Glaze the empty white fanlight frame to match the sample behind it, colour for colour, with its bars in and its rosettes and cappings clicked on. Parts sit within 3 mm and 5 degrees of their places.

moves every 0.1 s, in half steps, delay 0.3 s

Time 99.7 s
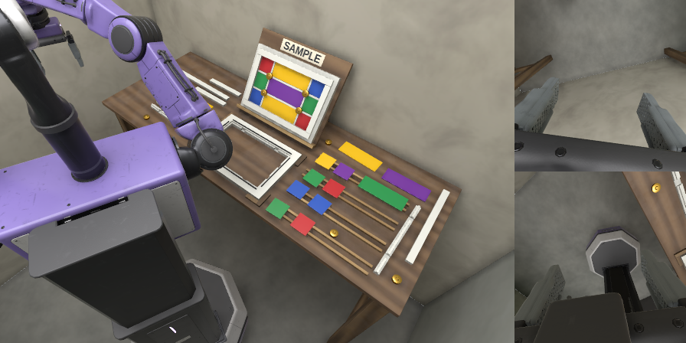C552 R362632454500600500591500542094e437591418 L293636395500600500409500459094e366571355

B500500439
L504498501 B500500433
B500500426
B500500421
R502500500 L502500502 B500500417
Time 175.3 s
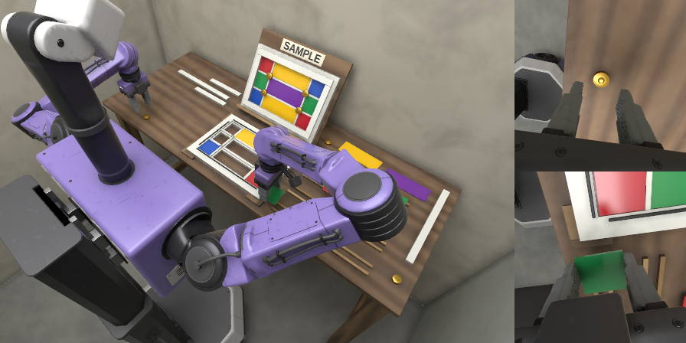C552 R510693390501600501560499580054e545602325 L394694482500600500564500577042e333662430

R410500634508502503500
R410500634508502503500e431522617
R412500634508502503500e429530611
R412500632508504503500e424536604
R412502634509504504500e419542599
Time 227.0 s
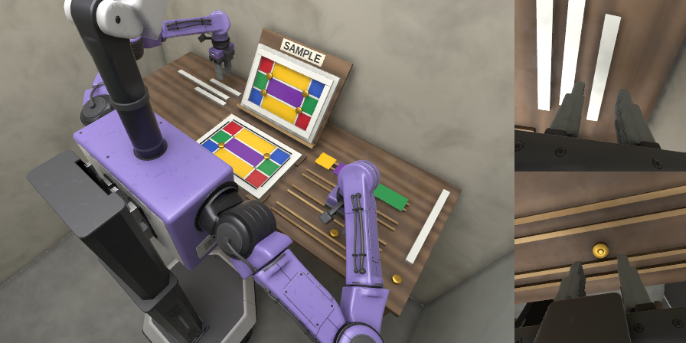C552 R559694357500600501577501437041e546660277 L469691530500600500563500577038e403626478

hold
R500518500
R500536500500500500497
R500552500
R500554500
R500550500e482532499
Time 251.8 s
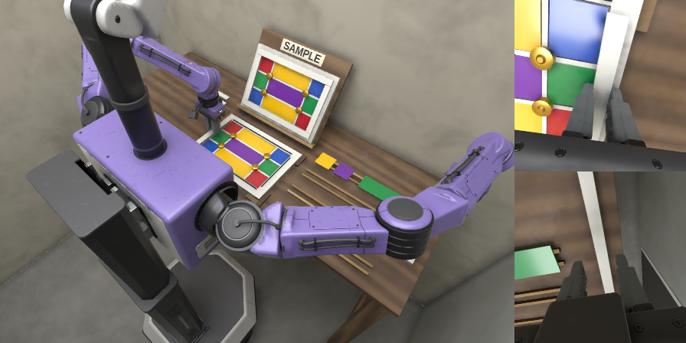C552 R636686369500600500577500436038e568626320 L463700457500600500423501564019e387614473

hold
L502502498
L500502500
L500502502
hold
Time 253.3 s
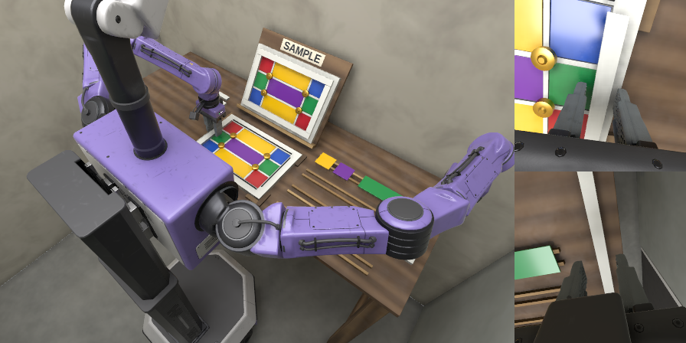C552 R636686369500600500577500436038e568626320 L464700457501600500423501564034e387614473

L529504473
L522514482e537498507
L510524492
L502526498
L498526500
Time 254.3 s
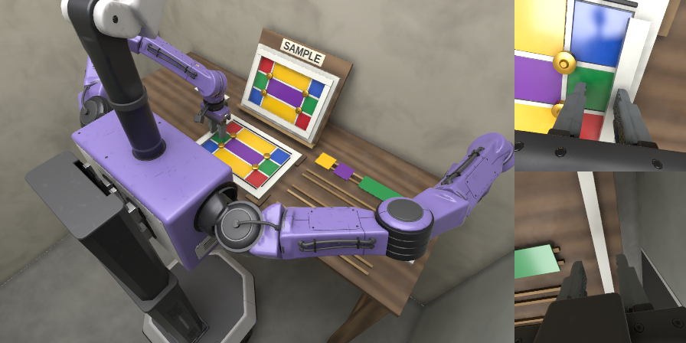C552 R636686369500600500577500436038e568626320 L468700453499600501423498563035e394611473

L494444523500520498500e463500493
L488460541500532500500
L487476559500544500500
L485488568500548500500
L485494572500552500500
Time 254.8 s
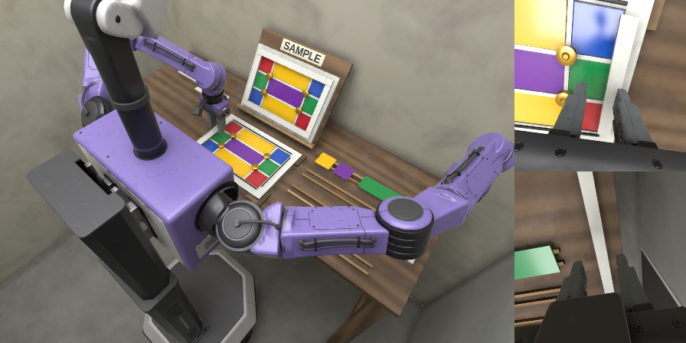C552 R636686369500600500577500436038e568626320 L467693456500600500427500569034e389611472

L483498572500554500500
L483498572500554500500
L483500572500554500500
L483500572500554500500e477530502
L483500572502554500497e479530502
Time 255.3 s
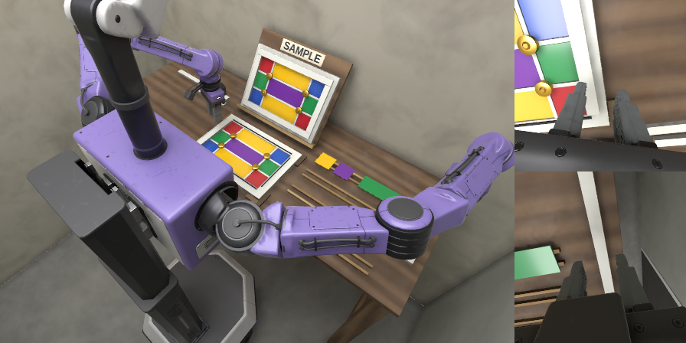C552 R636686369500600500577500436038e568626320 L464691470500600500456500590034e383616472

L483500572502554500500
L483500572502552500500
L482500574502552500500
L485500572500552500500
L485500572500554500500
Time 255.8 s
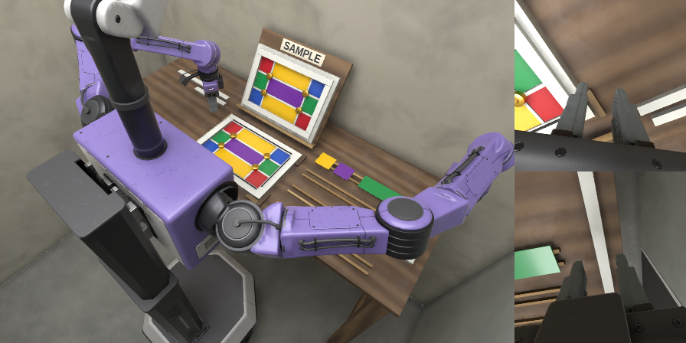C552 R636686369500600500577500436038e568626320 L461691483500600500489500599031e379621473

L485500572500554500500
L483500572502554500500
L483500572502554500500
L483500572502554500500
L483500572500554500500
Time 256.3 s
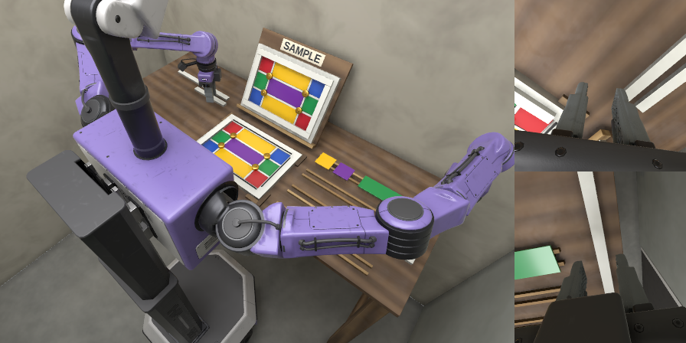C552 R636686369500600500577500436038e568626320 L458691495500600499520501598031e378623473

L483500570500552500500
L486500566500548500500e507516505
L487500557502542500500
L490500545502534500500
L493500529
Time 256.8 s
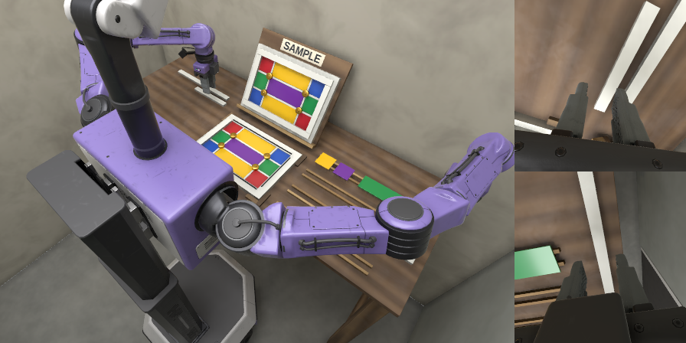C552 R636686369500600500577500436038e568626320 L455691510500600499554501584031e380625474

L495500515500512500500
hold
L500500502
hold
hold
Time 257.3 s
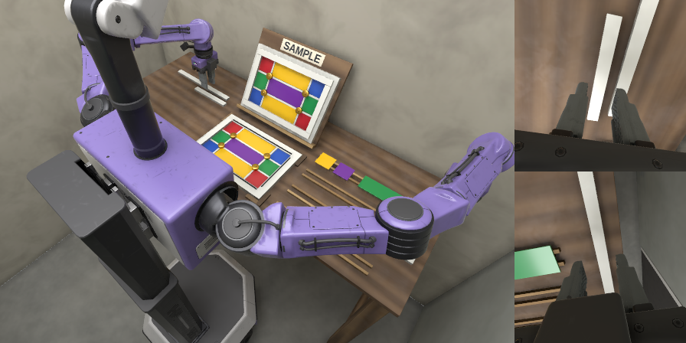C552 R636686369500600500577500436038e568627320 L454691514500600500564500577031e381627475

L500522500500500500497
L500542500
L500560502502500498500
L500566502
L498560500
L498552500
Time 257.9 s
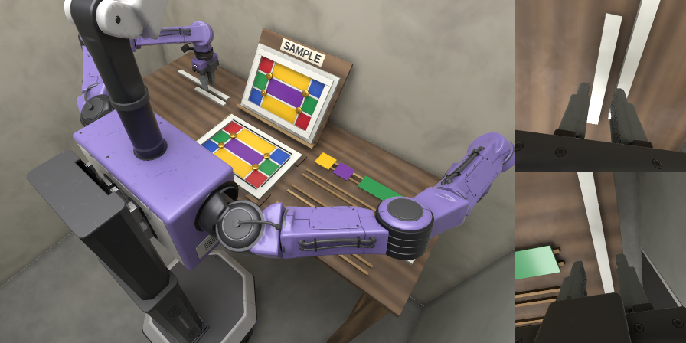C552 R636686369500600500577500436038e568627320 L454697515500600500564500577028e381628475

L498538500
L500528500
hold
L500510500500498500472
hold
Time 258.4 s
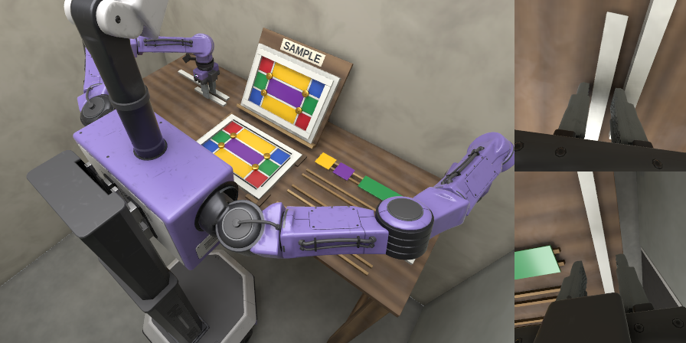C552 R636686369500600500577500436038e568627320 L454705515500600501564499577028e382630475

L502500502
L502500502500500500500
hold
L500500500
hold
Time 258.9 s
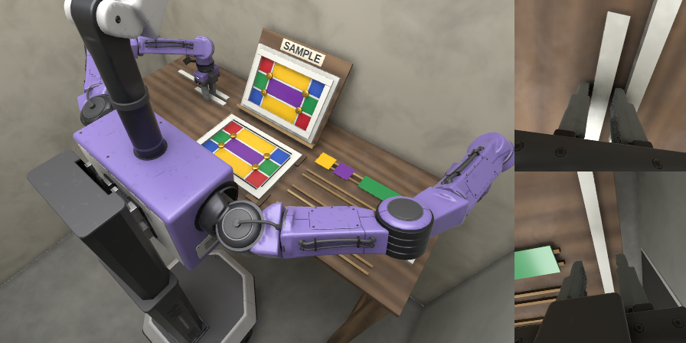C552 R636686369500600500577500436038e568627320 L454706515500600501563499577028e382630476

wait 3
L500482500
L500462498
L503434486500504500500
L506416469500512500500e479482490
L514424437500524500500
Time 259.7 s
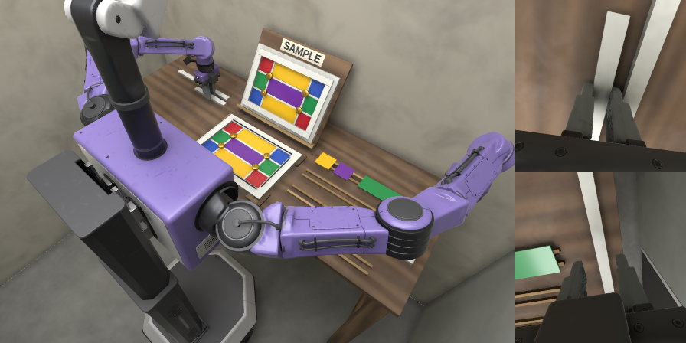C552 R636686369500600500577500436038e568627320 L454704515500600501564499577019e382630475

L523446407500536502500
L540472385498546502500
L554488374498552502500
L566496372498554500500
L572500373500554500500e544490512
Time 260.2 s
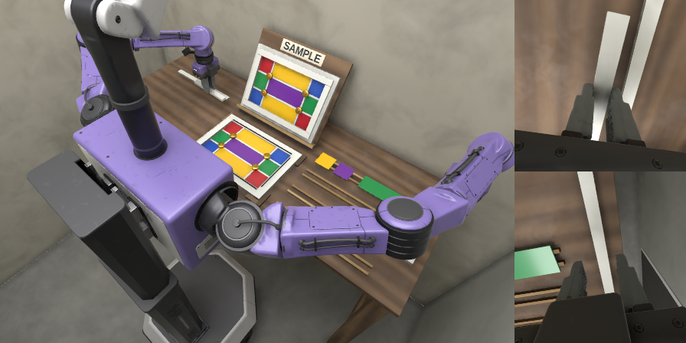C552 R636686369500600500577500436038e568627320 L457692504500600501574499567019e379627474

L576500376500552500500
L578500376498554500500
L580500378498554500500
L580500378498554500500
L581500379498554500500e599484506
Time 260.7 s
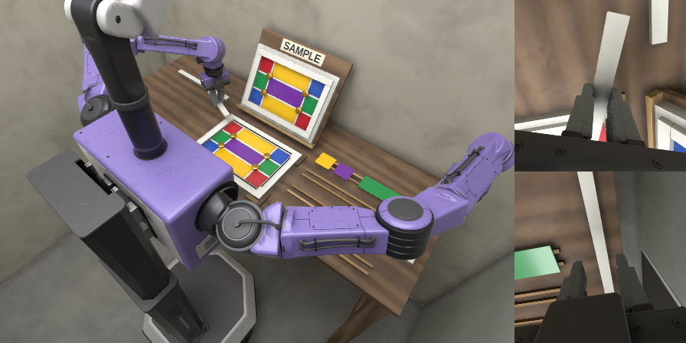C552 R636686369500600500577500436038e568626320 L468692483500600501591500542019e387624476

L581500379500552500500e603488503
L583502379498552500500e608492498
L583500379498552498500e614494491
L585500380498554498500e615496485
L585500380500554498500e620500478
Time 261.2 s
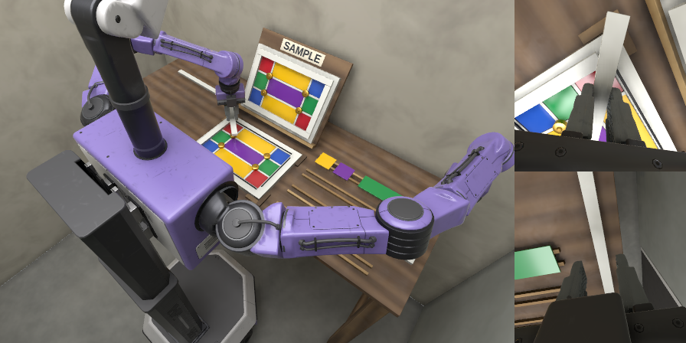C552 R636686369500600500577500436038e568626320 L483692461500600500600500509019e405620477

L585502380500554500500e622502470
L586504378500552500500e623508462
L585506380498552500500e621510453
L583508379498552498500e618518447
L582512385498552498500e610522443
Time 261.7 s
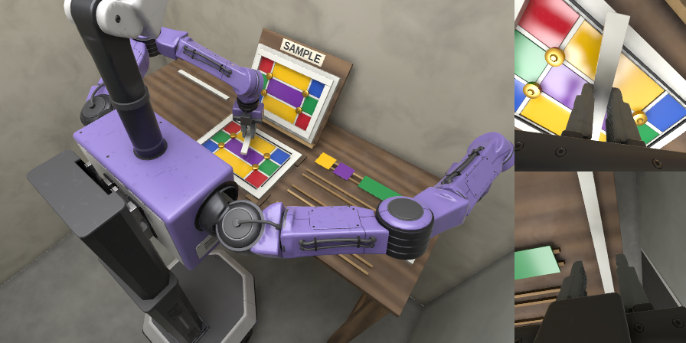C552 R636686369500600500577500436038e568626320 L501692437499600501596501471019e427620473

L575516392500548498500e600526441
L563524410500540498500e586528445
L550528430500530498500e565530455
L532524457498520498500
hold
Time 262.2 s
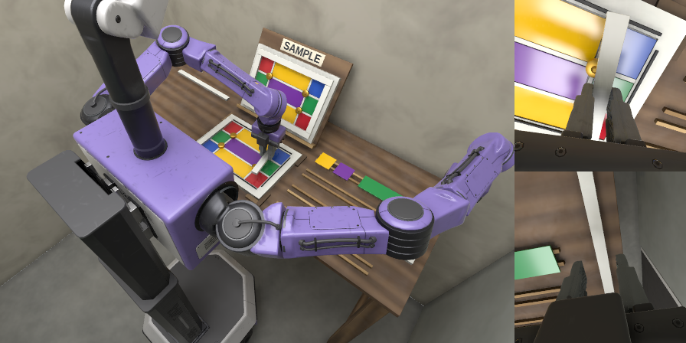C552 R636686369500600500577500436038e568626320 L514694418499600500584501445019e448624463

hold
hold
L500500498500500500500
hold
L500500500
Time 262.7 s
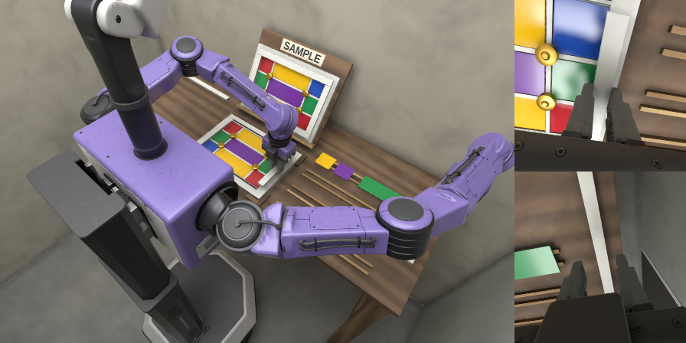C552 R636686369500600500577500436038e568626320 L519698411500600500577500436019e452627459

R498502498500500500497 L500502502
R490516488 L500508502
R480534476 L499516504502498502500
R475556471 L500520502
R475570471 L500520502
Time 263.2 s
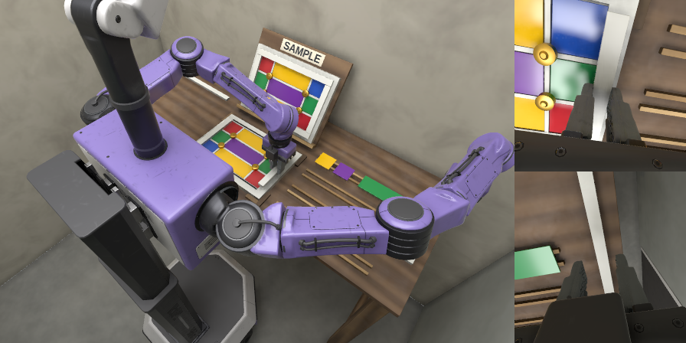C552 R636686369500600500577500436035e568627320 L519698411500600500577500436019e453627459

R481572480 L498514502
R488570488 L497508506
R495560495 L495506507
R496552497 L492506509
R500538500 L492508509
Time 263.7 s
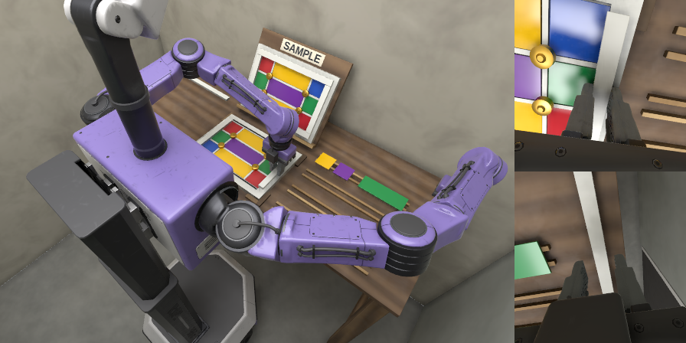C552 R632697365500600500577500436035e568629313 L519700411499600501577501437019e453628459

R500528500
L498502502500500500500
R498506502500500500465 L500502498
hold
hold
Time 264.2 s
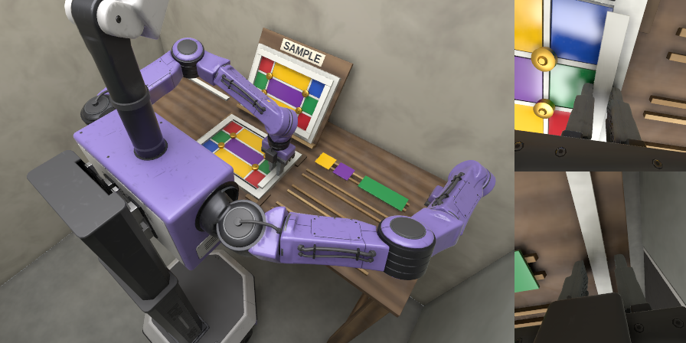C552 R632706364500600500577500436035e568632313 L519701412500600500577501436019e452628460

R498500502
hold
hold
hold
R500500500
hold
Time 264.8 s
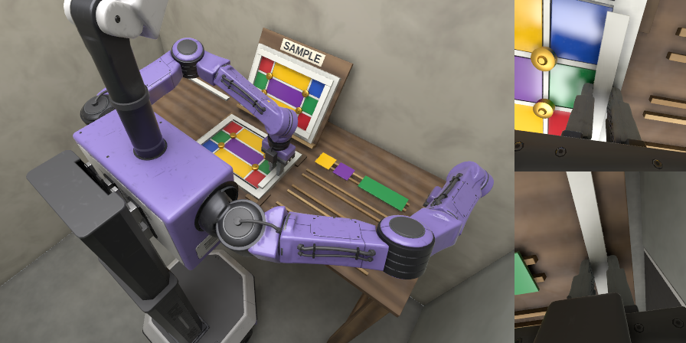C552 R631706365500600500577500436019e568632313 L519701411499600501577501436019e453628459

hold
L500502500500500500515
L500500500
L500496500
R500498500 L500492498
R500482500 L500486498
R494462501500498500500 L498486502
R472442511500488500500 L483486513
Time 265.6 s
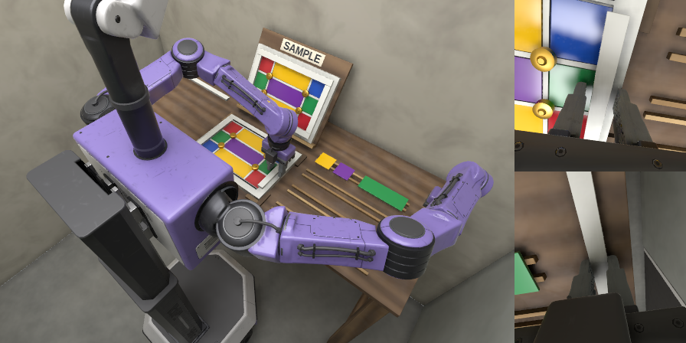C552 R632706365500600500577500436019e568632313 L519701411499600501577501436034e453628459

R441430522500476500500e489486459 L469492523e468500529
R410436536500464500500 L467502522498500500500e468506529
R386448546500454500500 L477514516
R372466552500448500500 L488524508
R366480552500444502500 L495528503500500500500
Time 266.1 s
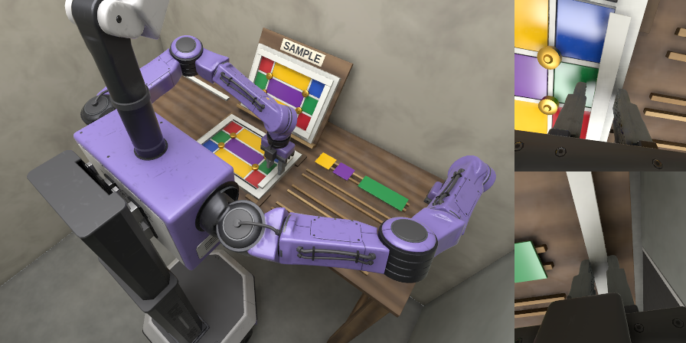C552 R627698366500600500581500441019e567629308 L517699413500600501577501436034e450627462

R364488552500444502500 L498528502
R364494554500442502500 L497524504
R363498556500442502500 L497504504
R364502554500442502500e501500504 L497482504
R364502554500444502500e504496513 L497458506
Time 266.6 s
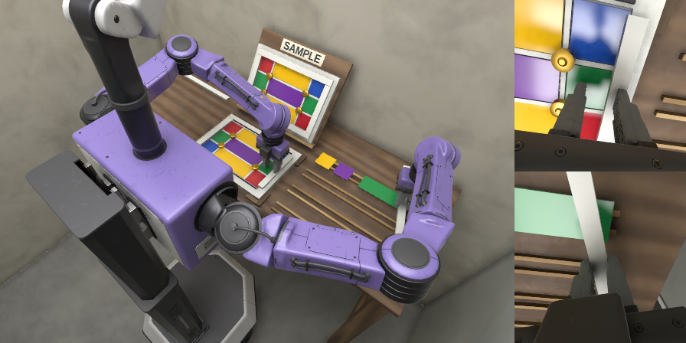C552 R602692376501600500597499474019e564628301 L515700414502600499577498436035e448628463

R360500555500444502500e506492521 L492434513502496502500
R357496557500444502500e510486536 L475424538502484500500
R356498561500442502500 L456430571502472500500
R358500565500442502500 L440448603500460500500e406466548
R357500571500444502500 L430466625500454502500e389478553
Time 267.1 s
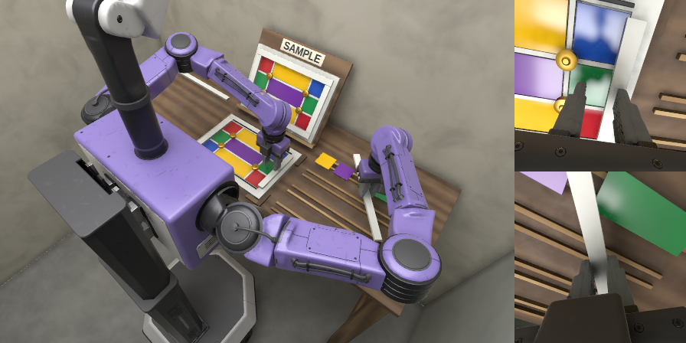C552 R580692385501600500600499506019e565627304 L515695415500600500578500437034e446623464

R357500577500446502500 L424480634500448502500e381488551
R357500581500446502500 L421490640500446502500e378494544
R362500588502448500500 L419496640500446502500e377500538
R366500595502452500500 L419498640500446500500e378506530
R371500604502456500500 L419500642500446500500e382510523
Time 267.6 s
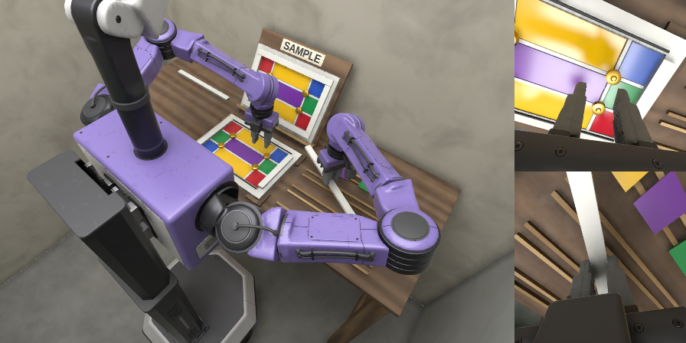C552 R554692397500600499591500541019e567622318 L504686434500600500591500459034e427618472

R378500612502462502500 L419502642500446500500e385512515
R388500622502468502500 L419502642500446502500e395514509
R399500630502474502500 L419502642502446502500e404514503
R409500638502478500500 L419500640502446502500e411518500
R415502641502482500500 L419500640502446502503
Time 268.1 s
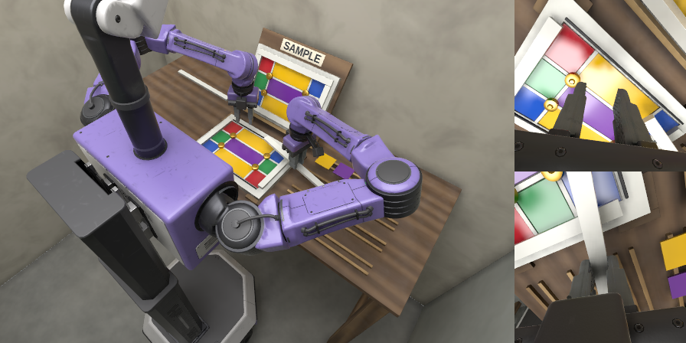C552 R530692415501600499576500565019e564618345 L489686460501600500600499492034e405620477

R421506640502486500500 L419500642500446500500
R427512633502488500500e419528617 L419500642500446500500
R441524609504492501500 L419500642500446500500
R456532581504494501500 L419500640502446502500
R474528550 L421500638502446502500
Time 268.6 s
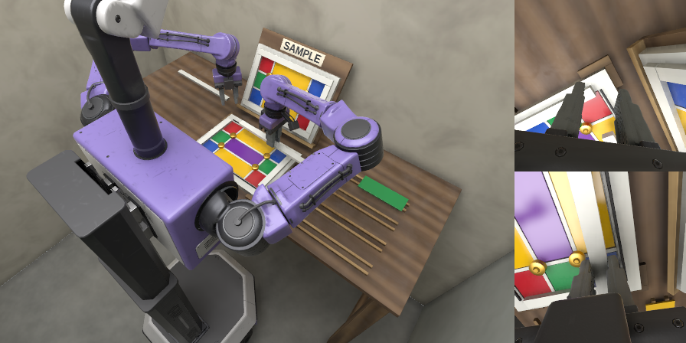C552 R513693442500600499566501575019e551619371 L473686489500600500596500529037e390623476

L421498638502446500500e482512499
R496508511 L424498634502448500500e488514500
L425500629502452500500
L435500610502458500500
L449500588502466500500
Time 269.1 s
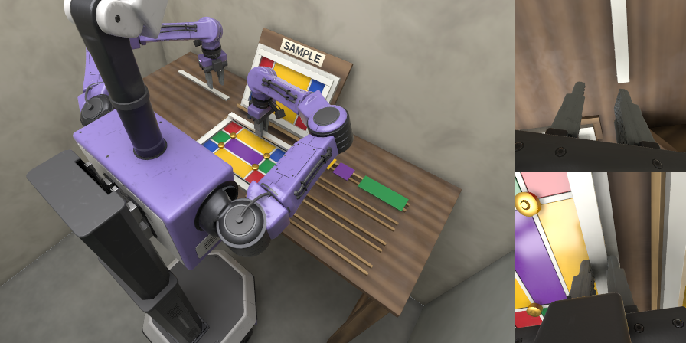C552 R507697453500600500564500577019e544624380 L460686512500600500582500557037e384625475

R502500500 L467500557502478500500
L482498531
hold
hold
hold
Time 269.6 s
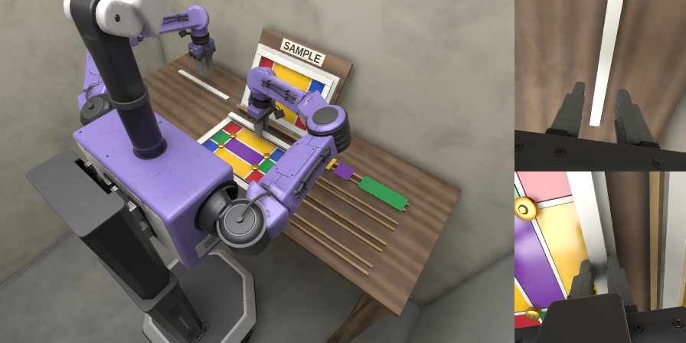C552 R507697453500600500564500577019e544624380 L449686530500600500566500575037e385626476

hold
R500508500498498502500 L490518510500500500497
R500516500 L478536520
R500522500 L471560527500498500500
R500522500 L471572525
R498516498 L478574518500498500500
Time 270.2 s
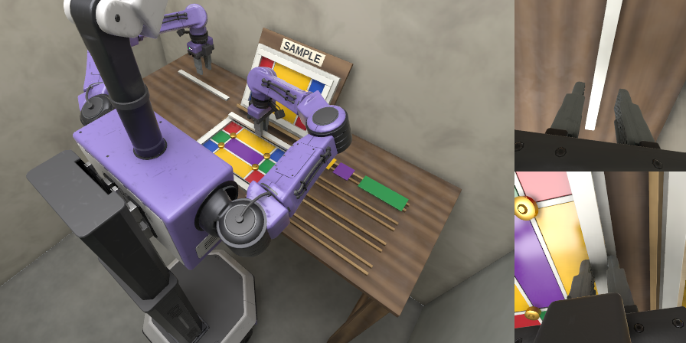C552 R507697453500600500564500577019e543624380 L448687531500600500565500576034e385627476

R497510495 L486570510
R495506493 L493560505
R495506493 L498552502
R495506493 L500540500
R495502495 L500528500
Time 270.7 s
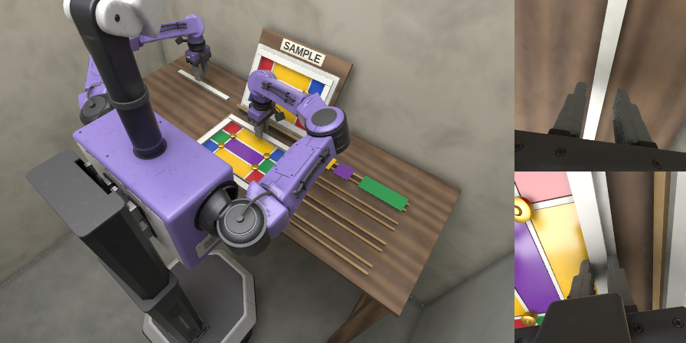C552 R507700453500600500563501577019e543625380 L444699535500600500565500576034e386630477

R498502498
R500502500 L500506500500500500466
Le500506500
L502500500
hold
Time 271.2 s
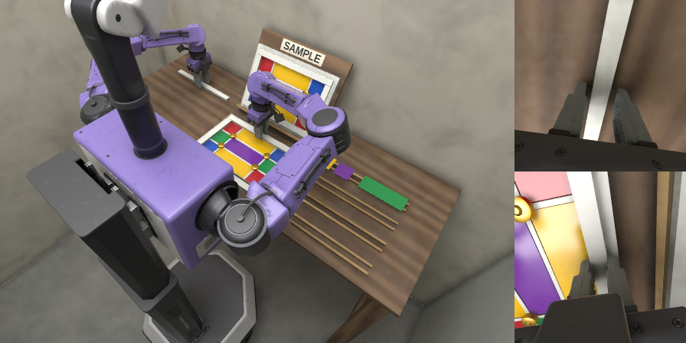C552 R507701453500600500564500577019e544625380 L444706535500600500565500576032e386632477

hold
hold
hold
R500502500498500502515
R500500500 L500498500
R502496500 L500482500
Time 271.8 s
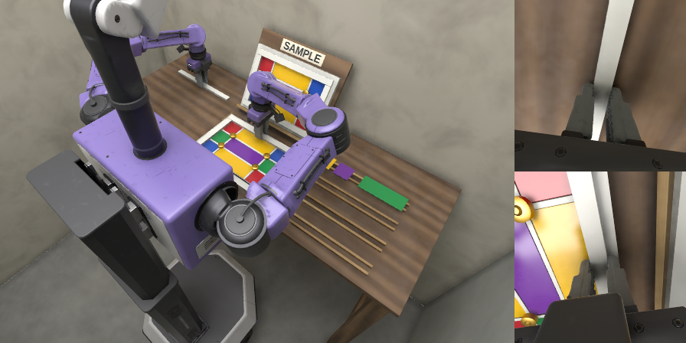C552 R507701453500600500563501577019e543625380 L444706535500600500565500576019e386633477

R502490500500500500500 L500462498
R500486500e503498496 L499434482
R497484495e503496496 L496416457
R487486483e508494491 L493426419
R475492469502500498500 L491446384
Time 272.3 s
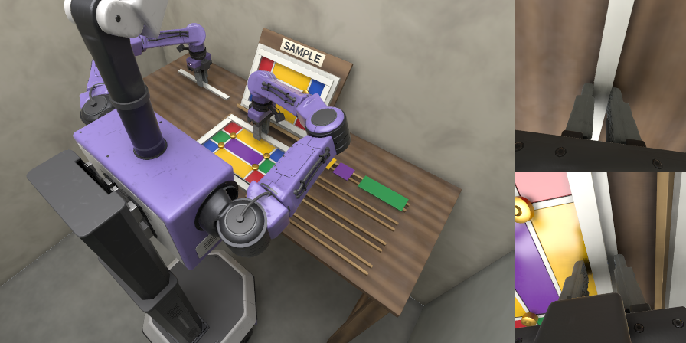C552 R507700453499600499563501577034e543625380 L444702535500600500565500576019e386631477

R475502471 L500472360
R482514478 L510488345
R494524491 L523496342e447512476
R499528496 L532500341
R500526498 L539500343
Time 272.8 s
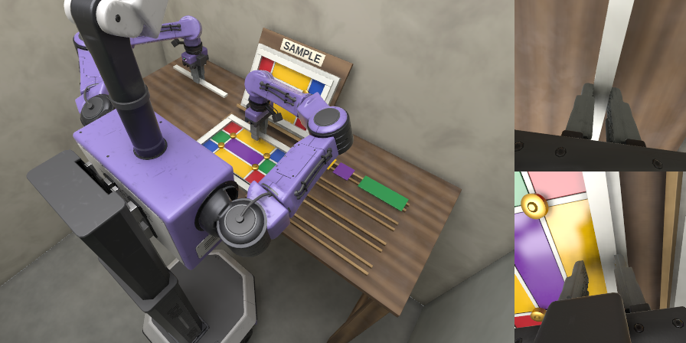C552 R504699449500600500563500577034e545624379 L443692519500600501565499576019e373629472

R500524498 L543502343
R500504498 L547502346
R500480498 L549504346
R500456498e501480492 L551502347
R503430494498500502504e503468486 L551500345498498500500e553472520
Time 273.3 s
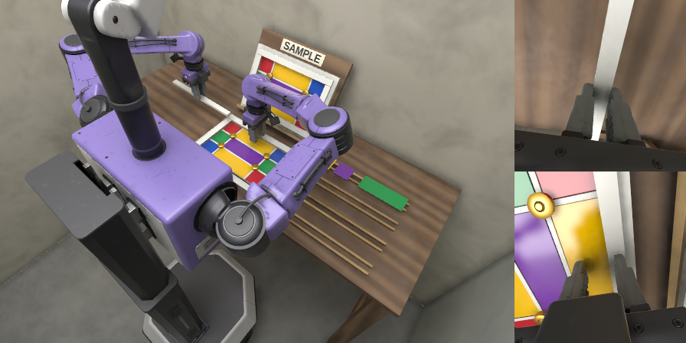C552 R503700449501600502563498577034e545624379 L449692490500600501565499576019e369629470

R514404480e514454470 L552498343e569466523
R530392461500500500509e526444450 L552500343e583462524
R552400437e545446423 L553502345e600454523
R571418412500500500509e559454401 L553504345e617450518
R587444392e569470383 L554504343e632450510
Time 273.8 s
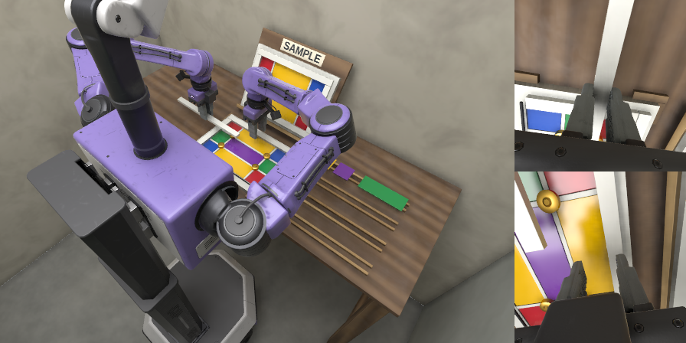C552 R504690448500600500563500577047e546618375 L459692463500600501564500577019e378624473

R596466379498500500509e571484371 L554508343e644450502
R598484376e566498362 L550512349e652456492
R599494374498500502509e561510357 L547518358e650468483
R599498374e552520351 L538524381
R599500372498500500509e541526347 L530528406
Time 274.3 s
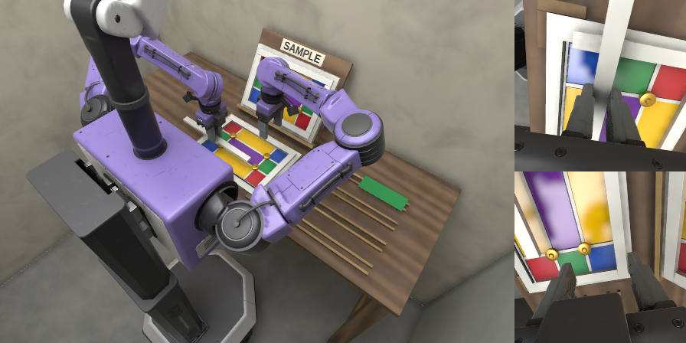C552 R518677431500600501563499577064e558612355 L469693435500600501564500577019e402614475

R601500372e528530347 L520524439
R599502374498500500508e518540347
R596502377e507546351
R591502383498500500504e497552363
R578502399
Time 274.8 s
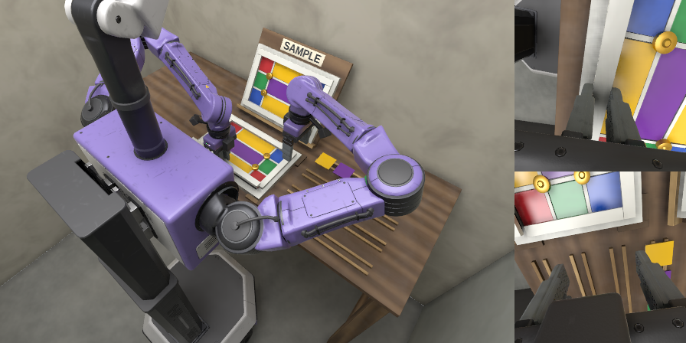C552 R536677408500600501563499577091e566617326 L475697416500600500564500577019e421612472

R562502418
R541502445
hold
hold
hold
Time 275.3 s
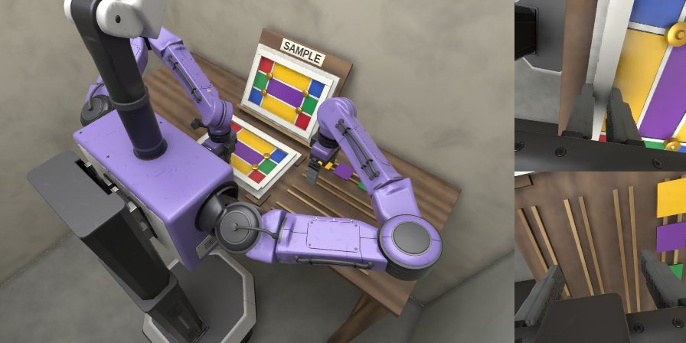C552 R551677389500600501563499577094e565625305 L476697415500600500564500577019e422612472

hold
hold
L500508502
L499518504
L499524504500498500500
L500522502
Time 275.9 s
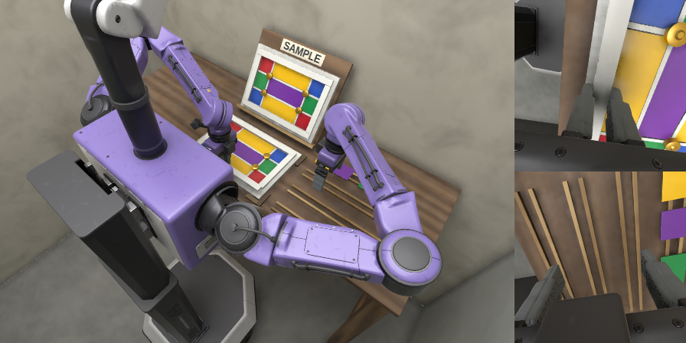C552 R553677386500600500563500577094e565626303 L476697415500600500564500577019e422612472

L502516502
L503508505
L505506505
L507508507
L506508509
